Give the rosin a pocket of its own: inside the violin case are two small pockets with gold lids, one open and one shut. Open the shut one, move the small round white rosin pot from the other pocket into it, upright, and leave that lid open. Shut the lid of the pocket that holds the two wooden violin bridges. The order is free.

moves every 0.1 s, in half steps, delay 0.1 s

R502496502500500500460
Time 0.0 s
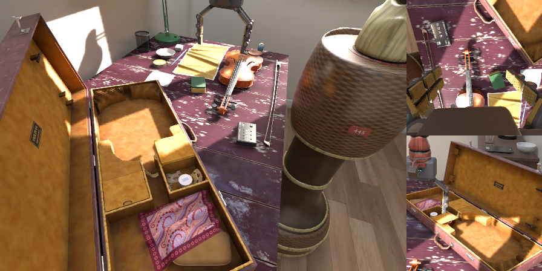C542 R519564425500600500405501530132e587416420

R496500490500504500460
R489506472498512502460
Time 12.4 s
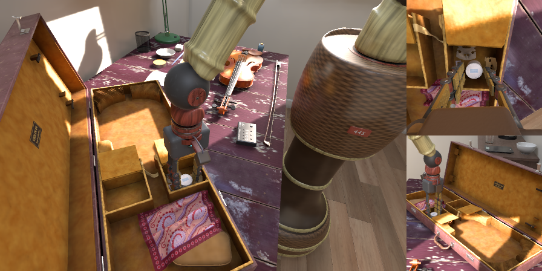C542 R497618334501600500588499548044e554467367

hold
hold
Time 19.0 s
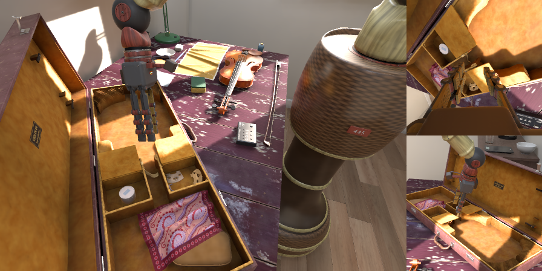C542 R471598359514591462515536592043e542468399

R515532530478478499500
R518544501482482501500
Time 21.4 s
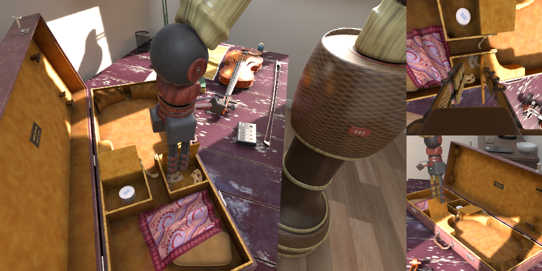C542 R490599334492597521466477591043e560460363

R513534474522494507500
R511526482514496504500
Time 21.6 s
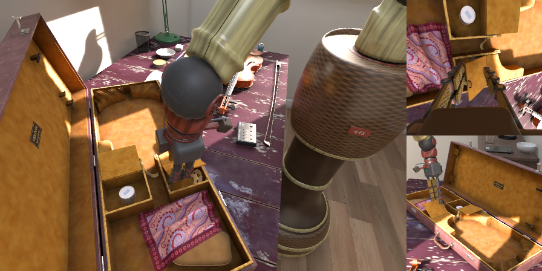C542 R491603331487594531464466587043e562466356

R508516488508498504500
R508510490
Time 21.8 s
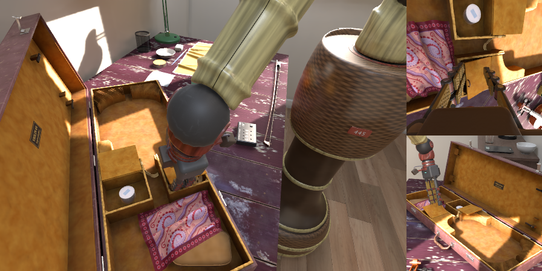C542 R492606329485592537463460584043e562470352

R508504490
R508500490
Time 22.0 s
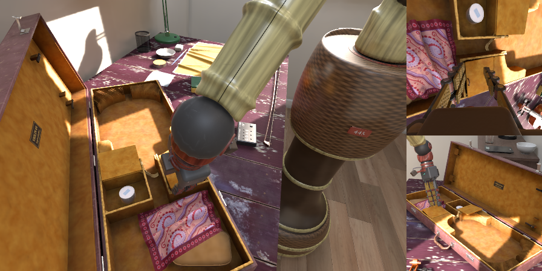C542 R492608327484591538464459584043e563472351

R506498492
hold
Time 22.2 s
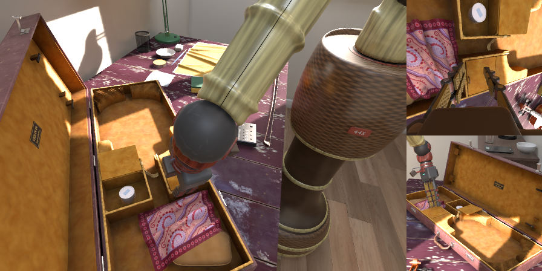C542 R493608326484591538464459584043e563472350

Re490508490
hold
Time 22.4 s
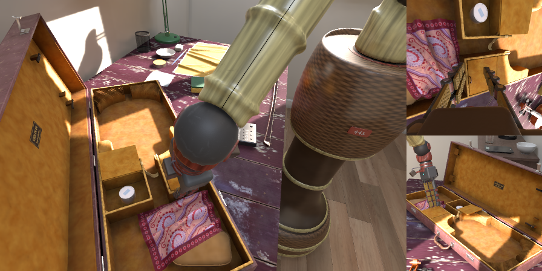C542 R493608326484591538464459584043e563473350

hold
R504474498500500500537
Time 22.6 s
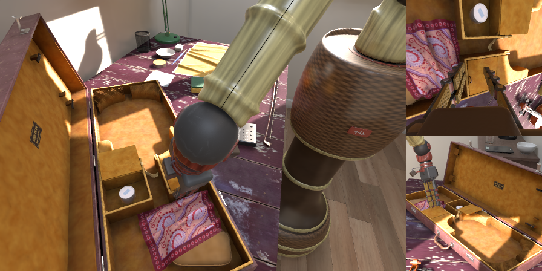C542 R493608326484591538464459584043e562472349

R510448496498500500500
R524422497490500496500
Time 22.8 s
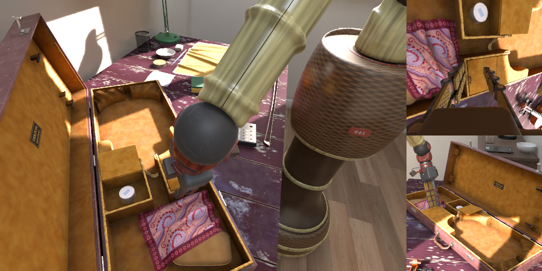C542 R493608326484591538464459584043e563471350

R540412501484500492500
R546406501478500491500
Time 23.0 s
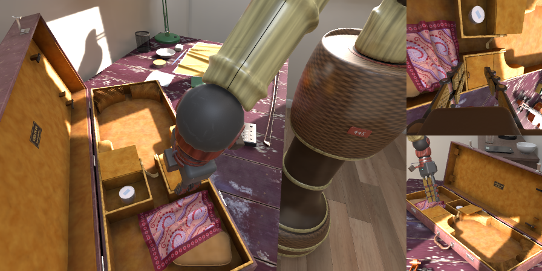C542 R495601325485592535463461585049e565465351

R546412503478500491500
R538430503482500491500
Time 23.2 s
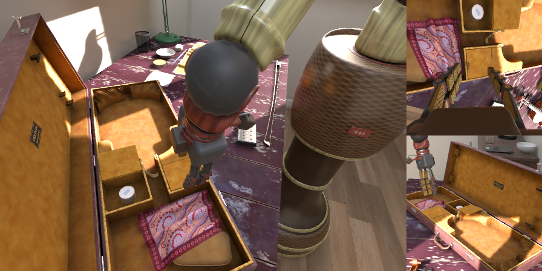C542 R500591325487595528462469587066e569454356

R526450503488502494500
R514474500494502496500
